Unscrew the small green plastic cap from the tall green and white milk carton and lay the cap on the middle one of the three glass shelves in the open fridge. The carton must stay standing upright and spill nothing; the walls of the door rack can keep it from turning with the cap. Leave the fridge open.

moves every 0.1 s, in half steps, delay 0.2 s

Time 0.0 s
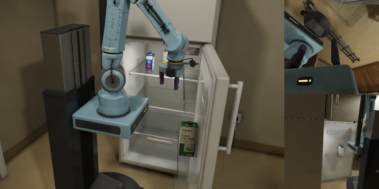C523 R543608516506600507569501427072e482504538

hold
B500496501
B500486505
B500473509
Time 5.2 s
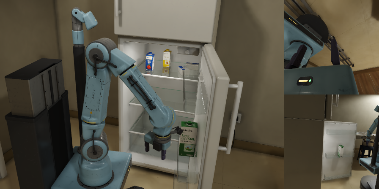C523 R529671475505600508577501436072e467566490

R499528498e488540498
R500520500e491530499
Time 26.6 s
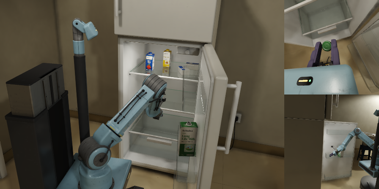C523 R540704639535558573590499457026e521616543

B500502500
B501509503
B503521507
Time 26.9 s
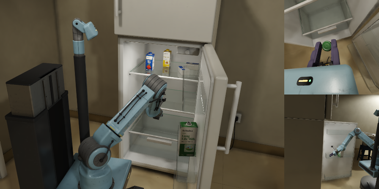C523 R540704639535558573591499457026e521616543

B505535511
B507547515
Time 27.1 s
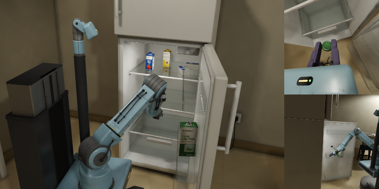C523 R540704642534558574591499458026e522616547

B508554518
B509557519
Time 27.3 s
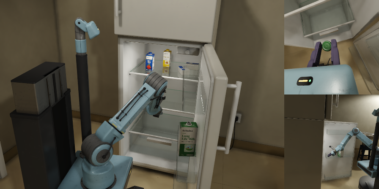C523 R540704652533558574592499460026e524616558

B510553517
R500500500 B509546515
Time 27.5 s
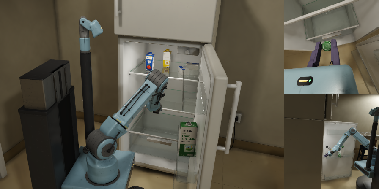C523 R540704666531558575593499462026e526616573

B507535512
B505521508
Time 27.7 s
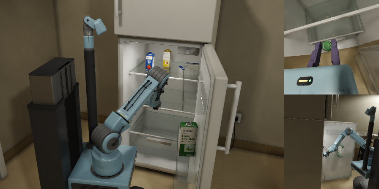C523 R540704680529558576594499465026e528616585

hold
hold
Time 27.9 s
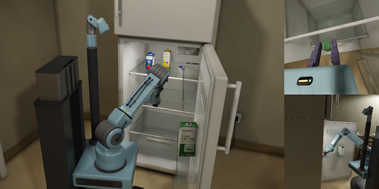C523 R539704688528558576594499466026e529616591

hold
hold
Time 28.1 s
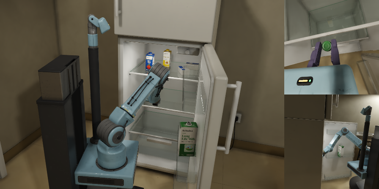C523 R539704689528558576594499466026e529616591

hold
R510506528
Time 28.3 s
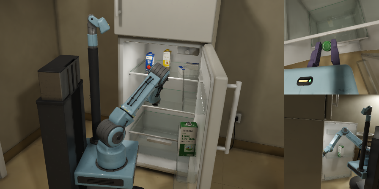C523 R539704688528558576594499466026e529616591

R523514560
R532524586
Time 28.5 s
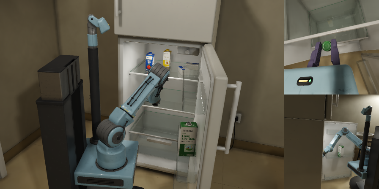C523 R539704689528558576594499466026e529617592

R538528599501500502500
R535534598
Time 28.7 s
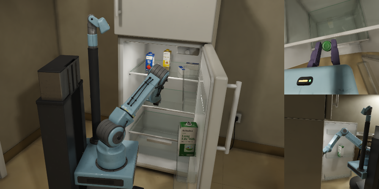C523 R542706697528558576594499466026e528622598

R530534581
R520534557
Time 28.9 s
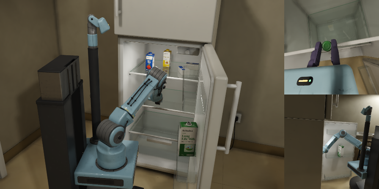C523 R546710708527559576594500466026e525630606

R512530534
R508524518
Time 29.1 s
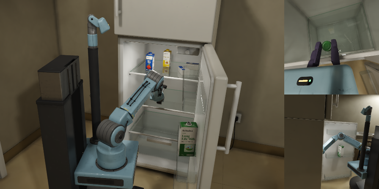C523 R549714716527559576594500467026e522637612

R504520509
R500514504
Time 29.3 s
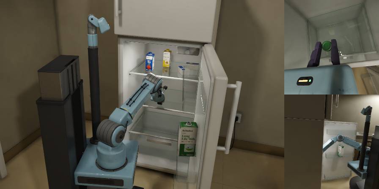C523 R550717719527559576594500467026e522640614

R501508502
R500504500
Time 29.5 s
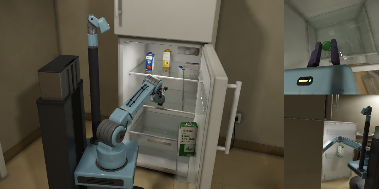C523 R550719720527559576594500467026e522642614

hold
R500502500
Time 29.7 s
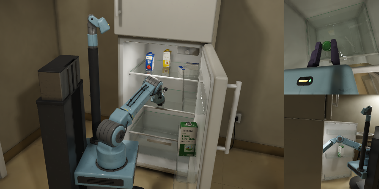C523 R550719720527558576594500467026e523642614

hold
hold
R500504500
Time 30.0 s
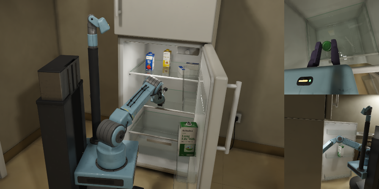C523 R550719720527558577594500467026e523642614

R500506500
hold
hold
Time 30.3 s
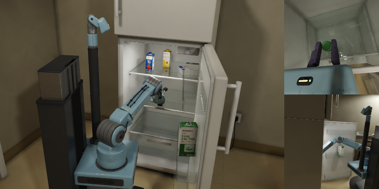C523 R550719720527558577594500467026e523643614

R500506500498498501512
hold
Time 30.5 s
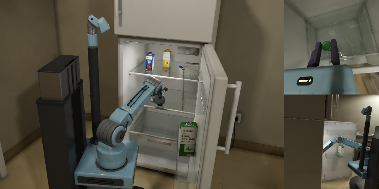C523 R550719720527558577594500467026e523643614

hold
hold
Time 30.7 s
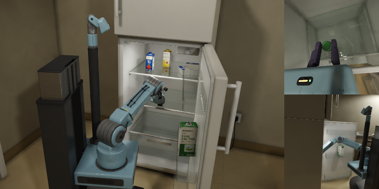C523 R550720720526559577595501467028e523643614

hold
hold
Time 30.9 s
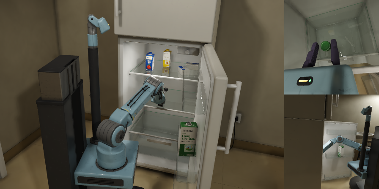C523 R551720720526559577594500467036e523643614

R497494497
R494474485
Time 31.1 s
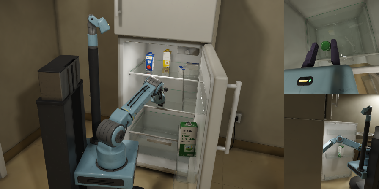C523 R551720720526559577594500467037e523643614

R490452461499502498511
R479444431e517418443
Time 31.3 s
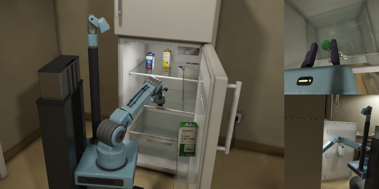C523 R550718718526559577595500467038e523640613

R470440409502500499526e524408423
R463438398e519408416
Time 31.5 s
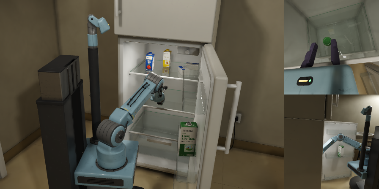C523 R548711711527559576594500467048e525631607

R460436395500500500513
R460434395500500500500
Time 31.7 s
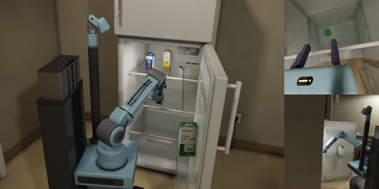C523 R544705700527558577594500467065e528621598

R463442407
R468450425
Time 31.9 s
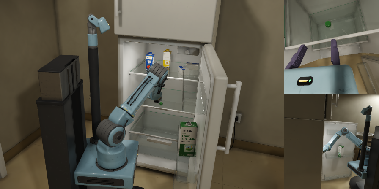C523 R540697689527558577594500467072e528612588

R480468452500500500500
R491486478
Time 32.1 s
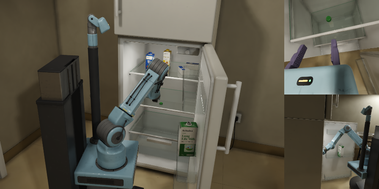C523 R537691680527558577594500467072e526605581

R498498496
hold
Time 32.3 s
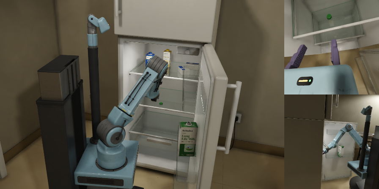C523 R535690677527557577594500467072e525603579

hold
hold
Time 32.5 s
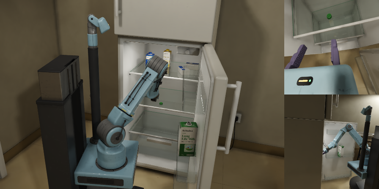C523 R535690678527557577594500467072e525603579

hold
R499500498
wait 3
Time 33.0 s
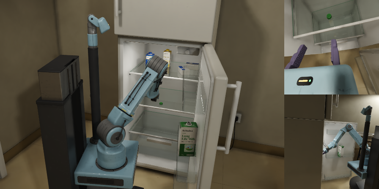C523 R535690677527558577594500467072e525603578

hold
hold
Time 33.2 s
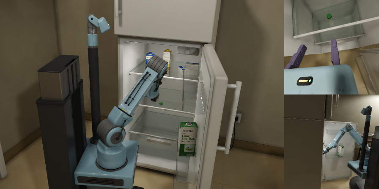C523 R535690677527558577594500467072e525603578

hold
hold
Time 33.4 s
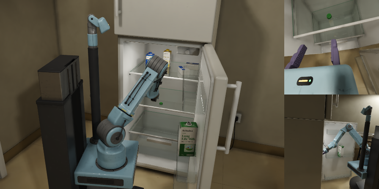C523 R535690677527557577594500467072e525603578

hold
hold
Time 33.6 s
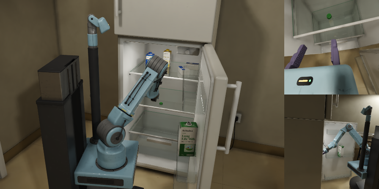C523 R535690677527557577594500467072e525603579

hold
